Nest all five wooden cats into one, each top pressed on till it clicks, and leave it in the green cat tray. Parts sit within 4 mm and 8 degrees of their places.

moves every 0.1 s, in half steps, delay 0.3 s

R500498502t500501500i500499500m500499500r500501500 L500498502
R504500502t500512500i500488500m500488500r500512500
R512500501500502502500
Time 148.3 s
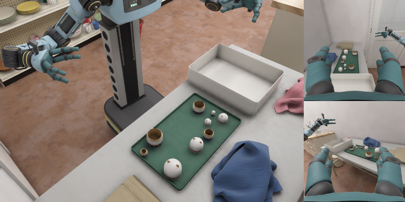C546 R421635426599507487486506401112t519434631i519566631m481566631r481434631e381657504 L579611475433507426426503567112t519566631i519434631m481434631r481566631e578643571

R528502500502504504500t500511500i500489500m500489500r500511500
R546504499502506508500t500510499i500490499m500490499r500510499
R570508498503508510500t500511500i500490500m500490500r500510500 L500500504
R590510495505510514500t500511500i500489500m500489500r500511500
R609512495505512514500t500512500i500489500m500489500r500511500
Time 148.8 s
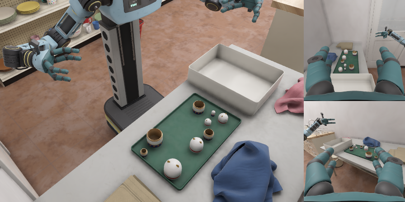C546 R423635425599508486485507401092t519446631i519555632m481555632r481445632e381657504 L579611474433507426426503567112t519566631i519434631m481434631r481566631e578643571

R621512493505512516500t500512500i500489500m500489500r500511500
R627512494505512516500t500512500i500489500m500489500r500511500
R627510494505512516500t500512500i500489500m500489500r500511500
R627510494505514516500t500512500i500488500m500488500r500512500
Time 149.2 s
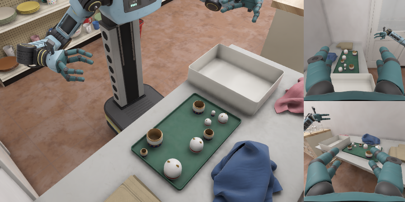C546 R439637424597517480479508403064t519461631i519542631m481542631r481458631e382658505 L579611475433507426426503567112t519566631i519434631m481434631r481566631e578643571

R629510494505514516500t500505500i500488500m500488500r500512500e480472441
R629512494505514516500t500506500i500494500m500494500r500506500e479464423
R629512494505512514500i500494500m500494500r500506500
R629512494505512514500t500505499i500494498m500494498r500506498
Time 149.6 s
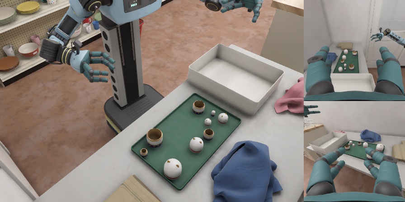C546 R458640422594526476473509404041t519474631i519531632m481531632r481469632e381657501 L579611475433507426426503567112t519566631i519434631m481434631r481566631e578643571

R629512494505512514500t500509497i500485496m500485496r500514496
R629512494505512516500t500499500i500498500m500498500r500502500e538456366
R627512492503512516500t500498501e566470370
R625514490503514516500e597496386
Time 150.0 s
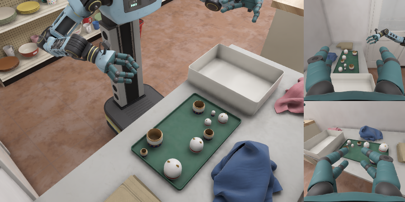C546 R482642420588536470464510407025t519480631i519521631m481521631r481479631e379649481 L579611475433507426426503567112t519566631i519434631m481434631r481566631e578643571

R623514487505514516500e626522407
R625514490505514516500
R629514492505514518500
R631514492505514518500
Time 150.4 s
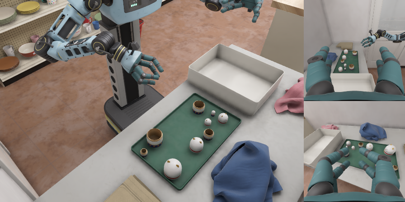C546 R503645419582545465457509410023t519480631i519520631m481520631r481480631e393647461 L579611475433507426426503567112t519566631i519434631m481434631r481566631e578643571

R633516494505514520500
R631518494507514520500
R627520494507514520500
R619522495507514520500
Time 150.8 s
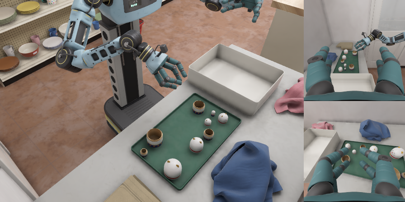C546 R524648416574554460449507414024t519480631i519520631m481520631r481480631e420653454 L579611475433507426426503567112t519566631i519434631m481434631r481566631e578643571

R607522494505516520500
R588522495505514518500
R570520496505512516500
R550516497503510514500
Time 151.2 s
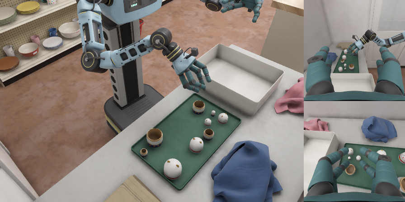C546 R543652415565563458443505418024t519480631i519520631m481520631r481480631e439651452 L580611475433507426426503567112t519566631i519434631m481434631r481566631e578643572

R534512498503508510500
R518508499
hold
R500500500
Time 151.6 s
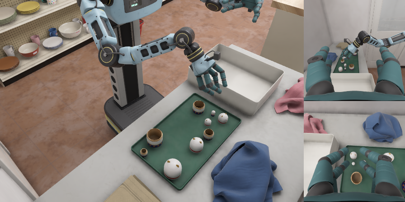C546 R557656414555571455436500423024t519480631i519520631m481520631r481480631e458645455 L580611475433507426426503567112t519566631i519434631m481434631r481566631e578643572

hold
hold
hold
hold
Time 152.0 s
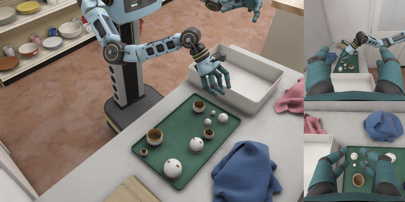C546 R559657413553572455435500424024t519480631i519520631m481520631r481480631e459644455 L580611475433507426426503567112t519566631i519434631m481434631r481566631e578643572

R496498502
hold
R494498500
R496498500
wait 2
L496500500
R498508502e500504496 L496508500e500510496
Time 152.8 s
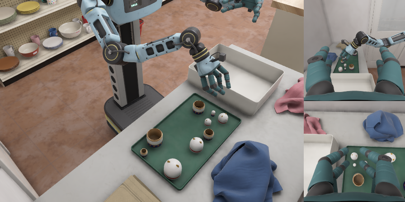C546 R558657413553572455435500424024t519480631i519520631m481520631r481480631e459644455 L580611475433507426426503567112t519566631i519434631m481434631r481566631e578643572

R496524502e500520496 L496524500e500524496
R496544500e500538498 L498544502e500542498
R498558500e500552502 L498558502e498554500
R498564500e500556502 L498564502e498558500
R498558502e502556502 L496558500e498556498
R496554502e502554500 L496552500e500554496
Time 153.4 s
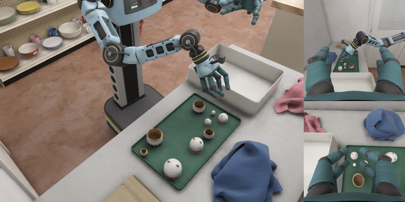C546 R558661413553572455435500424024t519480631i519520631m481520631r481480631e459649455 L579616475433507426426503567112t519566631i519434631m481434631r481566631e578649572

R496554500e502554500 L496552500e500554496
R496554500e502554500 L498554502e500554496
R498546500e504550498 L498546502e502550496
R498530502e504538498 L498530502e502540494
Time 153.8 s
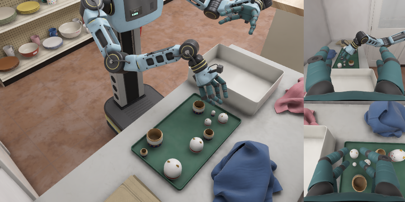C546 R558670413553572455435500424024t519480631i519520631m481520631r481480631e459656455 L579625475433507426426503567112t519566631i519434631m481434631r481566631e578656572

hold
hold
hold
hold
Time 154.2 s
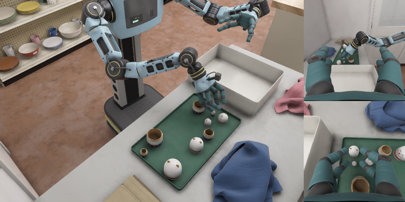C546 R558679413553572455435500424024t519480631i519520631m481520631r481480631e459665455 L580633475433507426426503567112t519566631i519434631m481434631r481566631e578665572

hold
R500504498
R500506496
R500516498
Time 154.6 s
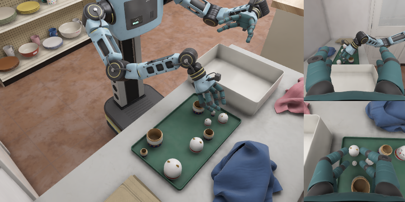C546 R558679413553572455435500424024t519480631i519520631m481520631r481480631e459666454 L579634475433507426426503567112t519566631i519434631m481434631r481566631e578666571

R500524498
R498532500
R498532500
R498526502
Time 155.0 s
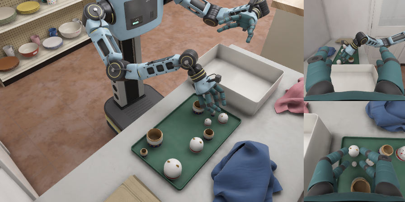C546 R559681413553572455435500424024t519480631i519520631m481520631r481480631e459666455 L580634475433507426426503567112t519566631i519434631m481434631r481566631e578666571

R498518502
R498510502
hold
hold
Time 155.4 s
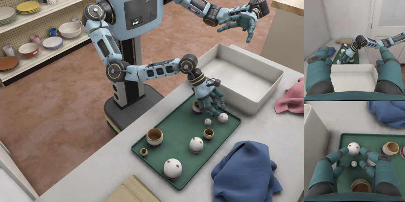C546 R559686413553572455435500424024t519480631i519520631m481520631r481480631e458668456 L580634475433507426426503567112t519566631i519434631m481434631r481566631e578666571

hold
Rt500506500i500495500m500495500r500505500
hold
R498498500t500506500i500495500m500495500r500505500
Rt500506500i500494500m500494500r500505500
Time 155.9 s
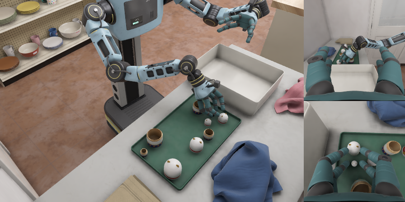C546 R559687413553572455435500424024t519480631i519520631m481520631r481480631e458668456 L580634475433507426426503567112t519566631i519434631m481434631r481566631e578666571

Rt500506500i500495500m500495500r500505500
Rt500506500i500495500m500494500r500505500
Rt500506500i500494500m500500499r500500499
Rt500505500i500495500m500500499r500500499
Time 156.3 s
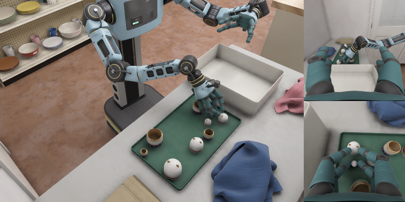C546 R559687413553572455435500424010t519488631i519514631m481514631r481485631e458668456 L580634475433507426426503567112t519566631i519434631m481434631r481566631e578666571

R498498500500502500500i500494500
R496494500500504500500t500502499i500497499m500495499r500505499
R496486500500508500500t500504497i500494496m500491497r500509497
R492474496500514500500t500503498i500496497m500492498r500507498
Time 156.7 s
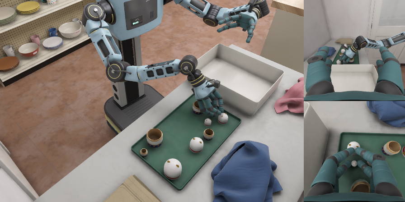C546 R559687413553572455435500424000t519494632i519509632m481514631r481485631e458668456 L580634475433507426426503567112t519566631i519434631m481434631r481566631e578666571

R487462489500522500500m500493498
R472450474500530500500
R456444459498538500500
R438442440498544500500e499472480
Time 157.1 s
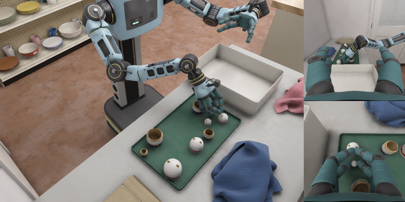C546 R558684412550572452431500428000t519495631i519508631m481513631r481486631e460667456 L580634475433507426426503567112t519566631i519434631m481434631r481566631e578666571

R424446427500546500500
R411454416500544500500
R405462414500542500500
R399470412500542500500
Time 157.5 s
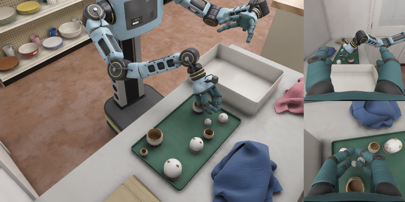C546 R551676405539572442417500444000t519495631i519508631m481513631r481486631e460664453 L580634475433507426426503567112t519566631i519434631m481434631r481566631e578666571

R397478414500540500500
R395486415500540500500t500502499e465486476
R391494419500540502500
R388500423498540502500
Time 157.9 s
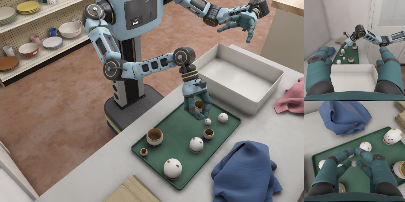C546 R535669390524572435406501465000t519495631i519508631m481513631r481486631e456661450 L580634475433507426426503567112t519566631i519434631m481434631r481566631e578666571

R386506429498540500500
R384516435498540500500i500497499
R383524445500540500500
R388530457500540500500e460506494
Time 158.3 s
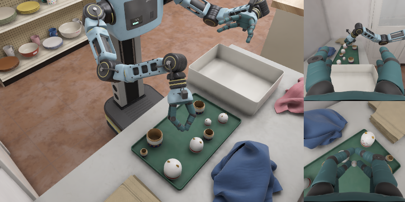C546 R520668378511572432401500485000t519495631i519508631m481513631r481486631e451660447 L579634475433507426426503567112t519566631i519434631m481434631r481566631e578666571

R399534474500538502500e462508496
R419534489500534502500i500497498
R436532498500528502500
R456524503500520500500
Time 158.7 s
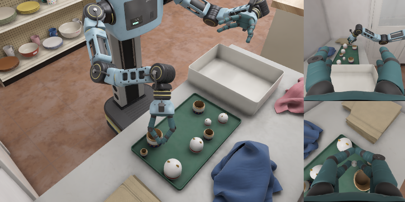C546 R498673367493572431401501510000t519495631i519508631m481513631r481486631e442662445 L579634475433507426426503567112t519566631i519434631m481434631r481566631e578666571

R472516506500512500500
R484508505
hold
R496500502500502500500
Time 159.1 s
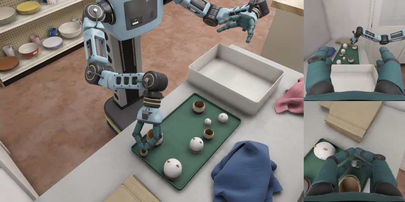C546 R488678367483572433403500525000t519495631i519508630m481513631r481486631e438664446 L579634475433507426426503567112t519566631i519434631m481434631r481566631e578666571

hold
hold
hold
hold
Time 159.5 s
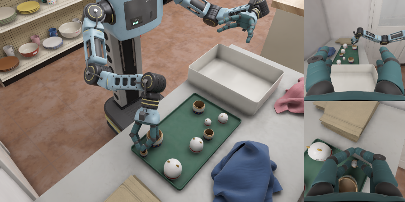C546 R486679367481572433404500527000t519495630i519508630m481513631r481486631e438664446 L579634475433507426426503567112t519566631i519434631m481434631r481566631e578666571

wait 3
R498502502
R496506500
R496514500
R496520500
R498522500
R498520502i500496499
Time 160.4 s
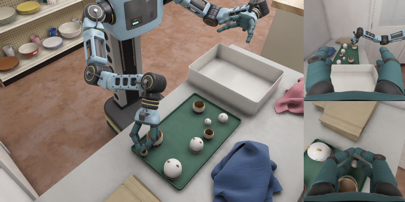C546 R486679367481572433404500527000t519495630i519508630m481513631r481486631e438665446 L579634475433507426426503567112t519566631i519434631m481434631r481566631e578666571

R498516502
R498510502
hold
hold
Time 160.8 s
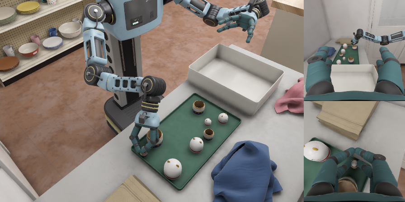C546 R486683367481572433404500527000t519495630i519508630m481513631r481486631e437666447 L579634475433507426426503567112t519566631i519434631m481434631r481566631e578666571

hold
Rt500500499i500498499m500495498r500505498
Rt500492500i500506500m500502499r500499499
Rt500483501i500514501m500509500r500492500
Rt500482501i500516501m500511500r500490500
Rm500510500r500490500
